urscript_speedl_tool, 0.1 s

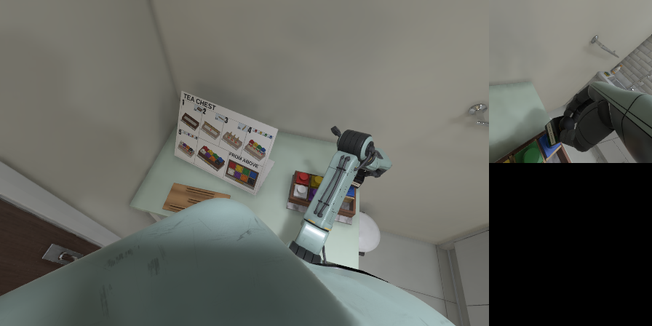R 410 715 428, 3 100 1, 97 -4 25, 25, tips 19 33 149, 31 78 150, 8 77 150, -13 52 68. Base. Head 62 57. Camera 893, 0 84 55, 100 0 0

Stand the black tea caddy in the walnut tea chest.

speedl(in_tool([-0.148, -0.118, 0.014, 0.01, 0.01, -0.55]), a=5)
rq_move(233)
set_thumb([0.000, 0.000, 0.000])
set_index([0.000, 0.000, 0.000])
set_middle([0.000, 0.000, 0.000])
set_ring([0.000, 0.000, 0.000])
set_base([0.000, 0.000, 0.00])
set_head([0.00, 0.00])
